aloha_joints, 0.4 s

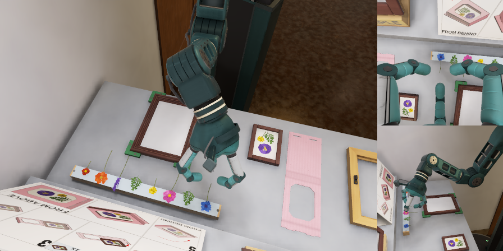R joints -23 18 105 38 -82 120, 505 257 162, 31 18 -93, -6 -98 -21, 38, tips 0 -27 137, 24 14 137, -23 13 137. Torso joints 779. Base. Camera 718 348 714, -45 -31 -84, -58 81 0
[-0.393, 0.317, 1.826, 0.658, -1.425, 2.096, 0.26, 0.000, -0.027, 0.137, 0.024, 0.014, 0.137, -0.023, 0.013, 0.137, 0.779, 0.000, 0.000, 0.000]

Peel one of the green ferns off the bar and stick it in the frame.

[-0.331, 0.426, 1.479, 0.611, -1.459, 2.111, 0.24, 0.000, -0.026, 0.136, 0.023, 0.013, 0.137, -0.022, 0.012, 0.137, 0.779, 0.000, 0.000, -0.001]
